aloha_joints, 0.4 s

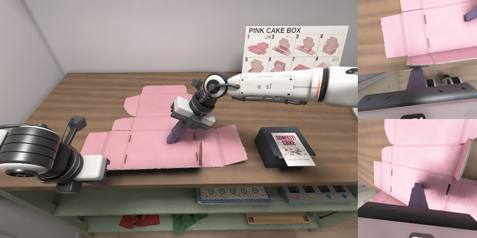R joints 91 21 -110 82 -64 47 -134, 501 29 877, -2 51 -86, 3 -86 -51, 0. L joints 107 58 -125 140 65 -69 88, 349 221 882, 24 1 -97, 3 -100 0, 0. Torso joints 371. Base. Head 0 46. Camera 149 0 1341, 70 0 -72, 0 -100 0
[1.868, 1.009, -2.175, 2.441, 1.143, -1.205, 1.539, 0.00, 1.590, 0.372, -1.913, 1.424, -1.115, 0.821, -2.345, 0.00, 0.371, 0.000, 0.000, 0.000, 0.000, 0.801]

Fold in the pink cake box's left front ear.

[1.877, 1.012, -2.167, 2.413, 1.171, -1.199, 1.502, 0.00, 1.579, 0.362, -1.920, 1.410, -1.121, 0.817, -2.348, 0.00, 0.371, 0.000, 0.000, 0.000, 0.000, 0.801]
